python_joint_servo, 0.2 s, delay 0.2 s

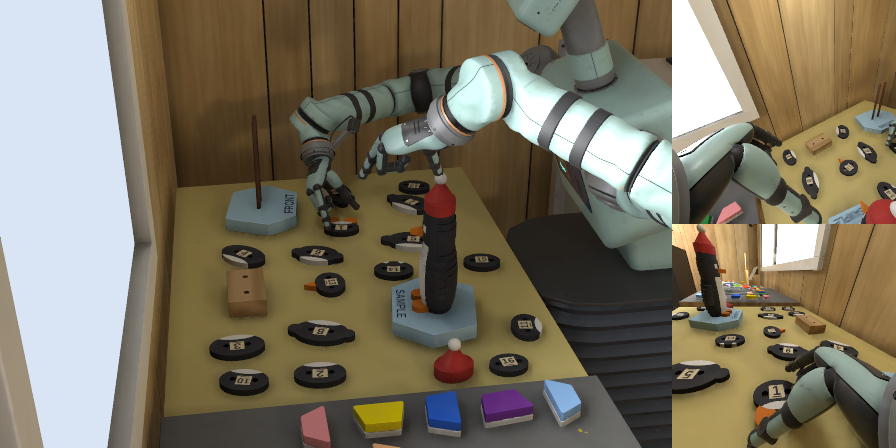R joints 62 63 -40 97 138 -75 13, 516 -144 27, -50 38 -78, 61 79 -1, 57, tips 13 -8 104, 13 86 105, 5 37 62. L joints 132 116 -82 124 135 -72 71, 465 269 291, 0 -50 -87, -100 0 0, 61, tips 13 11 103, 13 -89 104, 5 -36 63. Torso joints 101. Base. Camera 625 1424 805, -6 -89 -45, -100 8 -2
right.servo_j([1.076, 1.108, -0.699, 1.687, 2.403, -1.313, 0.233])
right.gripper.move(0.057)
right.move_thumb(0.013, -0.008, 0.104)
right.move_index(0.013, 0.086, 0.105)
right.move_middle(0.005, 0.037, 0.062)
left.servo_j([2.302, 2.026, -1.428, 2.172, 2.349, -1.263, 1.238])
left.gripper.move(0.061)
left.move_thumb(0.013, 0.011, 0.103)
left.move_index(0.013, -0.089, 0.104)
left.move_middle(0.005, -0.036, 0.063)
torso.move(0.101)
base.move(0.000, 0.000, 0.000)

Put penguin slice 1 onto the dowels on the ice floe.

right.servo_j([1.066, 1.087, -0.705, 1.663, 2.395, -1.318, 0.207])
right.gripper.move(0.056)
right.move_thumb(0.013, -0.007, 0.104)
right.move_index(0.013, 0.085, 0.105)
right.move_middle(0.005, 0.037, 0.063)
left.move_thumb(0.013, 0.010, 0.103)
left.move_index(0.014, -0.089, 0.104)
